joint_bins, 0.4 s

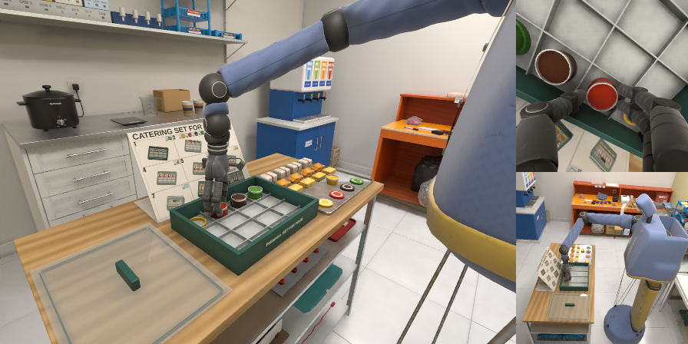R joints 84 22 -112 92 -66 -6 37, 749 -48 51, 0 0 -100, -55 83 0, 54, tips 0 -39 177, 15 37 179, -15 38 179. Torso joints 869. Base. Camera 132 407 471, 65 -66 -37, -71 -71 3

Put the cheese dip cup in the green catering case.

136 129 128 135 125 133 131 92 128 128 128 128 128 127 128 128 128 126 128 128 128
